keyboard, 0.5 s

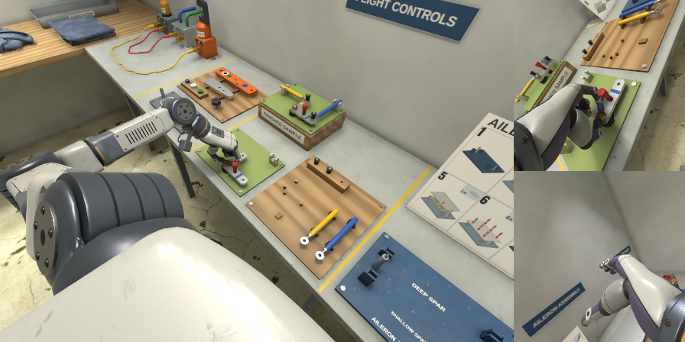R 603 76 -119, 58 26 77, 80 -36 -48, 96, tips 15 -12 123, 21 106 124, 4 106 125, -13 107 122, -28 104 102. L -96 575 515, 1 100 0, -99 1 -11, 1, tips 9 -34 107, 26 -57 109, 6 -45 70, -10 -42 62, -21 -41 56. Base. Head 49 50. Camera 605, 0 77 64, 100 0 0

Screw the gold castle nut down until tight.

L> z6 thumb 3 9 2 index -2 -11 2
